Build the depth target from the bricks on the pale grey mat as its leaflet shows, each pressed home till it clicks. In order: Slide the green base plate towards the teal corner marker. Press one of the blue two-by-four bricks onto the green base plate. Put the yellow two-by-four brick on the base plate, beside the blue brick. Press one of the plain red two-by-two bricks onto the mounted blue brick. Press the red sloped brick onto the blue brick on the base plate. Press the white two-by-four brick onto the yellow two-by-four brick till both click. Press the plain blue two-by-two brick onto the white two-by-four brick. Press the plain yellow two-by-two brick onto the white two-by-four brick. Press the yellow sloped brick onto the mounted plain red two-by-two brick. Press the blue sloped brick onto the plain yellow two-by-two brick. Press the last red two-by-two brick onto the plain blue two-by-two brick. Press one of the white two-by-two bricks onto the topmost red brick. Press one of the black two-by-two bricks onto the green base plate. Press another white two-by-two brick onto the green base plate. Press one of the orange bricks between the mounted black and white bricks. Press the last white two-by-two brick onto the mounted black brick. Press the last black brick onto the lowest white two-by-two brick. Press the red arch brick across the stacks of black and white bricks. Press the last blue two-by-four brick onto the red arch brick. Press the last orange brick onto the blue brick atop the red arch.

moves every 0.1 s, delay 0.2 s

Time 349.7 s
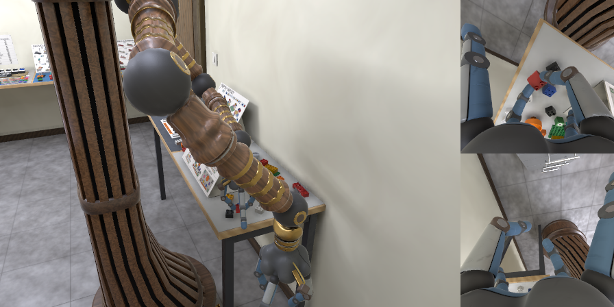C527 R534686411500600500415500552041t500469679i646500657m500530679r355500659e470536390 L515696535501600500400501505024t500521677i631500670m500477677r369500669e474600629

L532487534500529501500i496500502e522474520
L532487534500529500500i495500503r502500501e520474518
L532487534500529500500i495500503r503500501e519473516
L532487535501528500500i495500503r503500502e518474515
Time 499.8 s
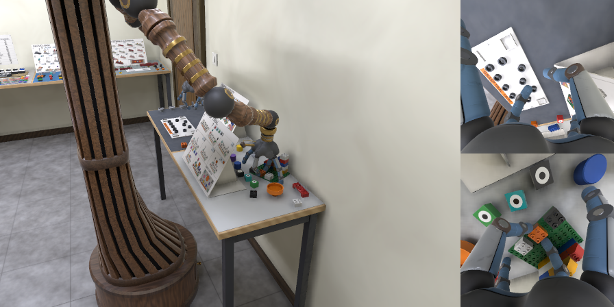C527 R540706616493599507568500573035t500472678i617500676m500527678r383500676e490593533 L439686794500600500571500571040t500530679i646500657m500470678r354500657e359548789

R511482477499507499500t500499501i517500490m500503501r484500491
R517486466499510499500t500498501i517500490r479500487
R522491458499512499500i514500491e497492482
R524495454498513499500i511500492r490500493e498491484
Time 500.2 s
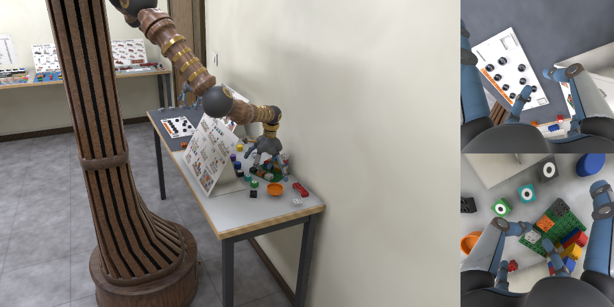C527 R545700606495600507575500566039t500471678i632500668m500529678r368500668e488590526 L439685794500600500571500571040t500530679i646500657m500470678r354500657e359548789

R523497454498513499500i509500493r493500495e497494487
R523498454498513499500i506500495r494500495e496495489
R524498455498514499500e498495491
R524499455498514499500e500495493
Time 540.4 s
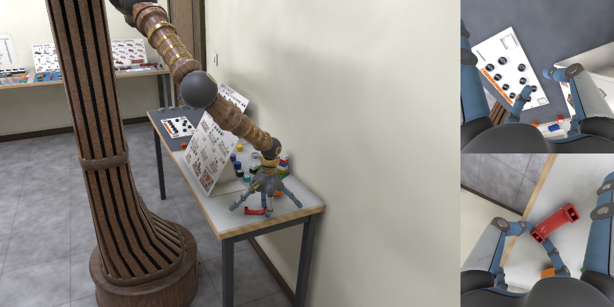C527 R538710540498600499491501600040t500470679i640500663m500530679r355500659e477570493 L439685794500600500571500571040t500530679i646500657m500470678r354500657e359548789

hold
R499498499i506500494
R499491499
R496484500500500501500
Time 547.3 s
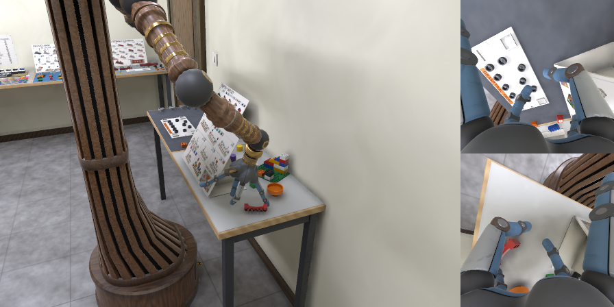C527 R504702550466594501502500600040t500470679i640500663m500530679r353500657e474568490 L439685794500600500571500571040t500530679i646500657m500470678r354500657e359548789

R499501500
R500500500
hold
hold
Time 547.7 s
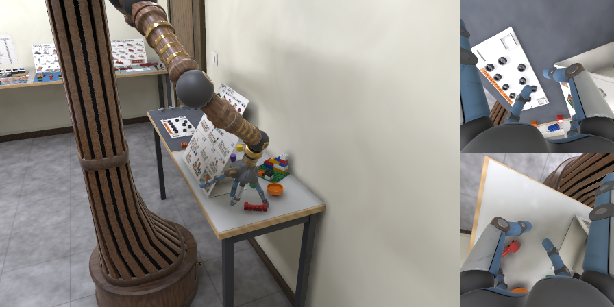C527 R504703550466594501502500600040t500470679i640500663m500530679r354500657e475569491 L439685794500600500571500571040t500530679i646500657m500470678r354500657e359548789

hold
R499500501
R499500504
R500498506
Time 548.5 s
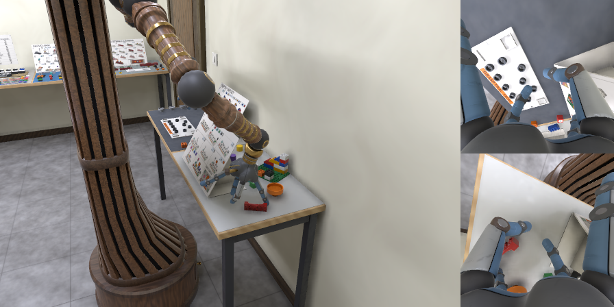C527 R504701554466594501502500600040t500470679i640500663m500530679r354500657e476569492 L439685794500600500571500571040t500530679i646500657m500470678r354500657e359548789

R498478496
R496484489
R494492483
R494498486
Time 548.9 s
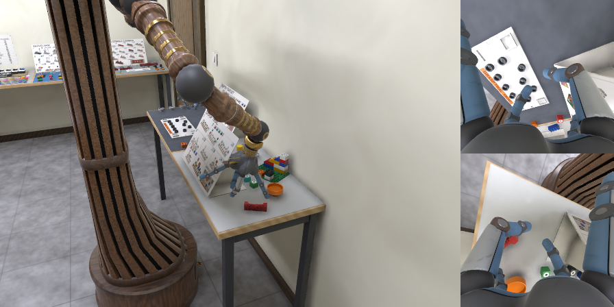C527 R503692551466594501502500600040t500470679i640500663m500530679r354500657e474563487 L439685794500600500571500571040t500530679i646500657m500470678r354500657e359548789

R497501492
hold
hold
hold
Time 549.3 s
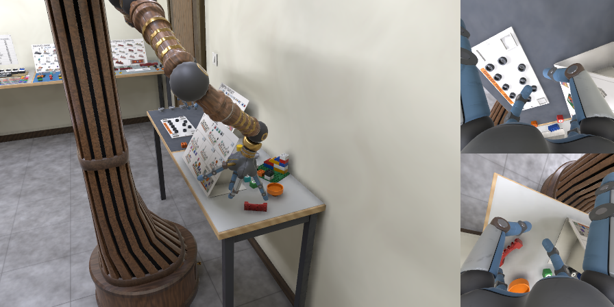C527 R502692547466594501502500600040t500470679i640500663m500530679r354500657e472562485 L439685794500600500571500571040t500530679i646500657m500470678r354500657e359548789

hold
R499504499
R499508499
R499509499
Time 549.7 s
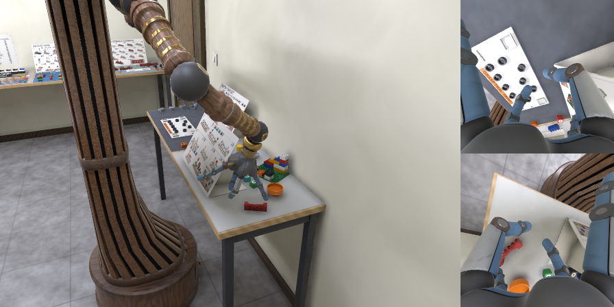C527 R502693548466594501502500600040t500470679i640500663m500530679r354500657e472562485 L439685794500600500571500571040t500530679i646500657m500470678r354500657e359548789

R499507499
R499504500
R499502500
R499501503
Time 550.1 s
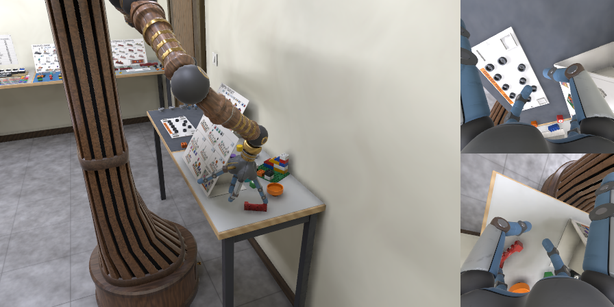C527 R502696547466594501502500600040t500470679i640500663m500530679r354500657e472564486 L439685794500600500571500571040t500530679i646500657m500470678r354500657e359548789

R500500506
R500500507
R500501507
R500502507
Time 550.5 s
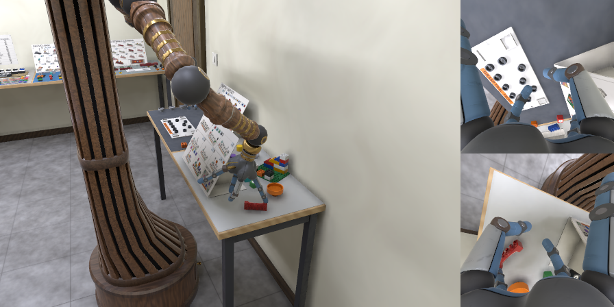C527 R502696550466594501502500600040t500470679i640500663m500530679r354500657e472565487 L439685794500600500571500571040t500530679i646500657m500470678r354500657e359548789

R500502506
R500503506
R500504506
R500504505r501499501
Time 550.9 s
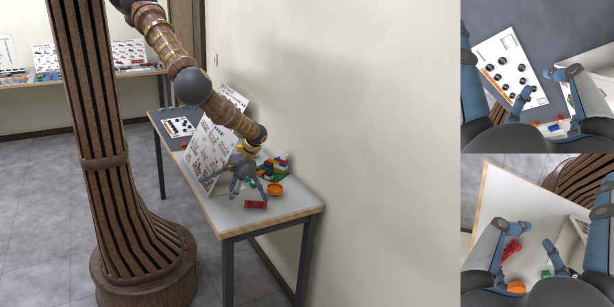C527 R503698553466594501502500600040t500470679i640500663m500530679r353501657e474567489 L439685794500600500571500571040t500530679i646500657m500470678r354500657e359548789

R500503505
R501499507
R501493508e508497503
R500487506
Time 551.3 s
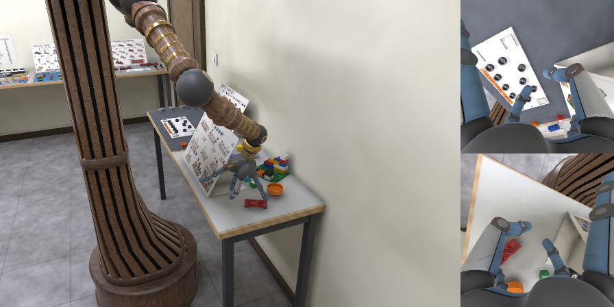C527 R503698556466594501502500600040t500470679i640500663m500530679r354500657e475568491 L439685794500600500571500571040t500530679i646500657m500470678r354500657e359548789

R499484502
R499485498
R499488494
R498493496
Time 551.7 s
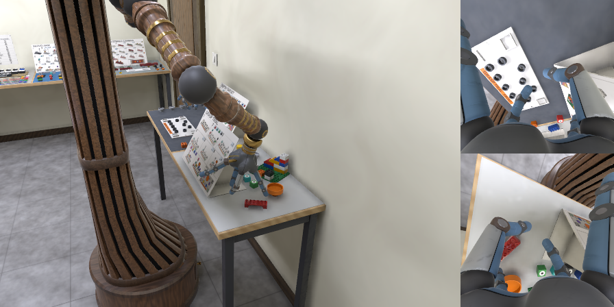C527 R503692557466594501502500600040t500470679i640500663m500530679r354500658e476564489 L439685794500600500571500571040t500530679i646500657m500470678r354500657e359548789

hold
hold
hold
hold
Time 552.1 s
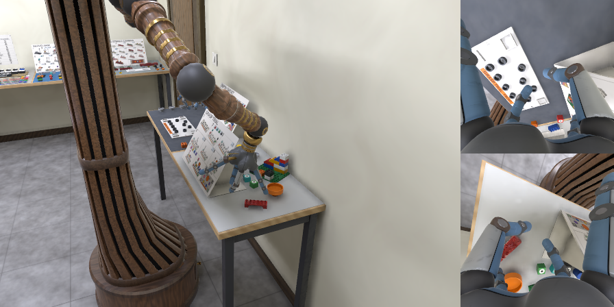C527 R503690556466594501502500600040t500470679i640500663m500530679r354500658e476563488 L439685794500600500571500571040t500530679i646500657m500470678r354500657e359548789

R506502498500501497500
R513505497500502494500
R520508496500502491500
R526510496499503489500
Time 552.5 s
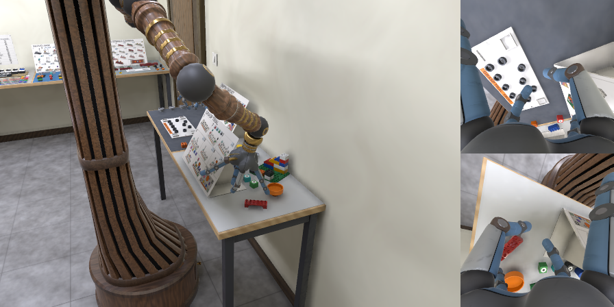C527 R506692556470595501504500600040t500470679i640500663m500530679r354500658e475564488 L439685794500600500571500571040t500530679i646500657m500470678r354500657e359548789

R530511495499504487500
R531512495499504486500
R528511495499504487500
R522508497499503489500
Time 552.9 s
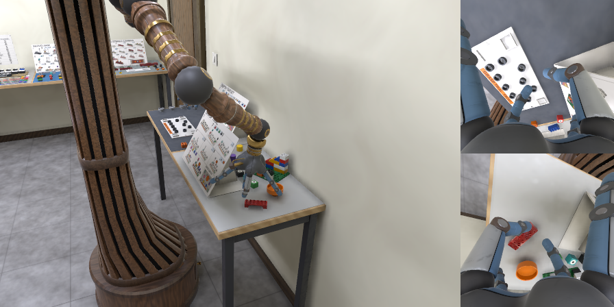C527 R520697554487599501509500600040t500470679i640500663m500530679r354500658e473566489 L439685794500600500571500571040t500530679i646500657m500470678r354500657e359548789

R515505498499502492500
R510503498500501495500
R504501499500500497500
R500500500
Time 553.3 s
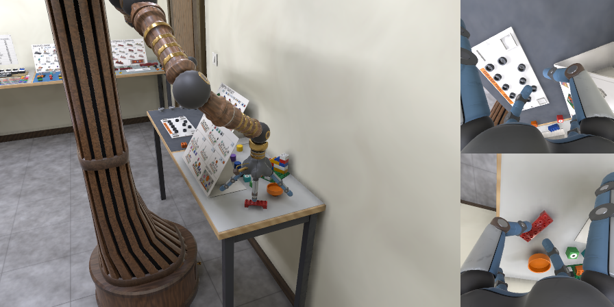C527 R528700553499600500512500599040t500470679i640500663m500530679r354500658e472569489 L439685794500600500571500571040t500530679i646500657m500470678r354500657e359548789

R499500500
hold
R500501499
R500507499
R499513500
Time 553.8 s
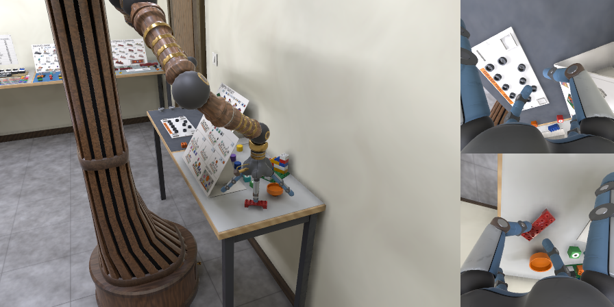C527 R528700553500600500512500599040t500470679i640500663m500530679r354500658e472569489 L439685794500600500571500571040t500530679i646500657m500470678r354500657e359548789

R499516500
R499515499t500503500m500497500
R499511499t500505500m500495500
R499507500t500505500
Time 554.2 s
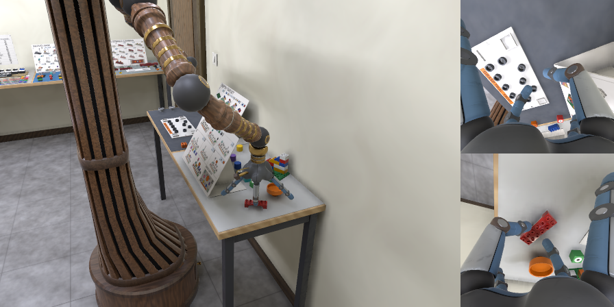C527 R528706553500600500512500599040t500470679i640500663m500530679r354500658e472573492 L439685794500600500571500571040t500530679i646500657m500470678r354500657e359548789

R499503500t500505500m500495500
Rt500505500m500495500
Rt500501500m500495500
Rt500511494i504500496m500483491r502500501
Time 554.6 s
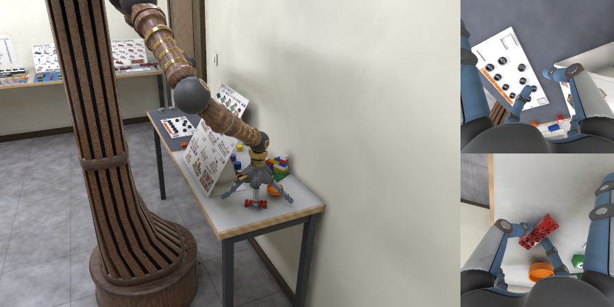C527 R528709553500600500512500599030t500476679i640500663m500525679r354500658e472574493 L439685794500600500571500571040t500530679i646500657m500470678r354500657e359548789

Rt500523486i501500499m500468478r505500504
Rt500532478i497500502m500457466r508500506
R499498499i495500504m500459468r508500506
R499495499t500532479i495500504m500459469r508500506
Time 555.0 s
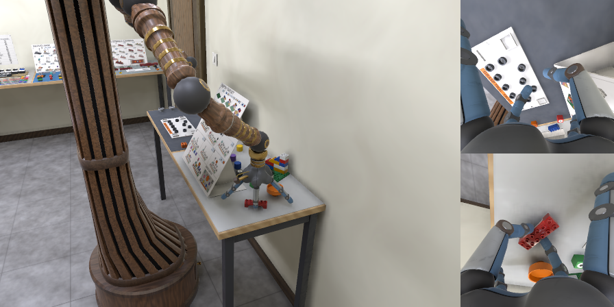C527 R528709553500600500512500599025t500477679i638500664m500522678r358500660e472574493 L439685794500600500571500571040t500530679i646500657m500470678r354500657e359548789

R499492499t500531479i497500502r508500506
R499490500i498500501r508500505
R500489500i498500501r508500505e504493497
R500491500i497500502r508500505e504493498
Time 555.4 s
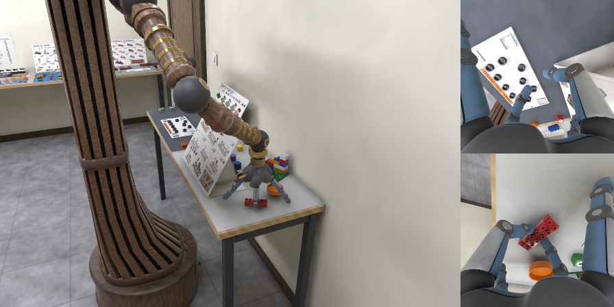C527 R528707553500600500512500599024t500478678i631500670m500522678r367500668e472573492 L439685794500600500571500571040t500530679i646500657m500470678r354500657e359548789

R499495500i495500503r508500505
R499498500i495500503r509500505
hold
Ri497500501r505500502
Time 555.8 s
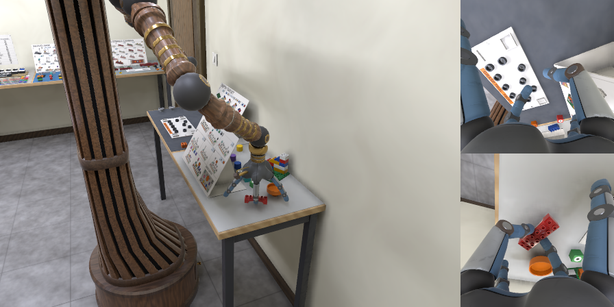C527 R528704553500600500512500599024t500478678i626500673m500522678r378500674e472571491 L439685794500600500571500571040t500530679i646500657m500470678r354500657e359548789

R501499500500501500500i497500501r504500502
R506496504500503500500
R512491510500506500500i495500502
R521486516500509500500
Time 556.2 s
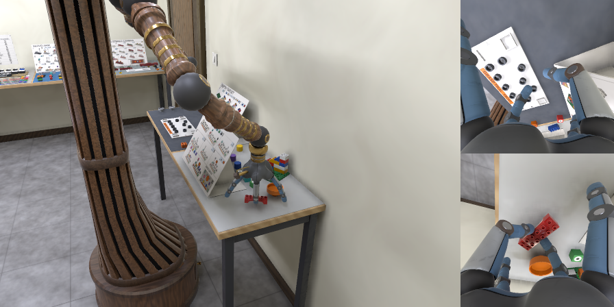C527 R529703553500600500514500599024t500478678i622500674m500522678r383500677e473571491 L439685794500600500571500571040t500530679i646500657m500470678r354500657e359548789

R527483523500512500500i495500502
R528481534500515500500
R525480544499517500500
R514484552499516500500e524512531
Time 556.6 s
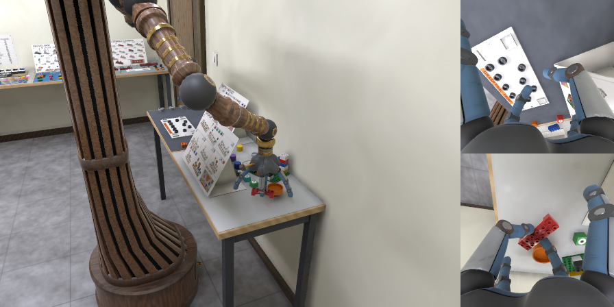C527 R541696565499600500532500595024t500478678i617500676m500522678r384500677e480573498 L439685794500600500571500571040t500530679i646500657m500470678r354500657e359548789

R503490557500514500500e520514532
R495494559500513499500e516517534
R490497558500512499500e513518535
R490498553500510500500
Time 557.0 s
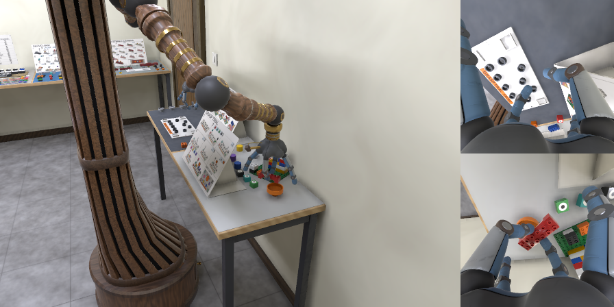C527 R545691586499600500551501586024t500478678i617500676m500522678r384500677e488579512 L439686794500600500571500571040t500530679i646500657m500470678r354500657e359548789

R492499547500508500500
R493501538500507500500
R494503529500506500500
R496506517
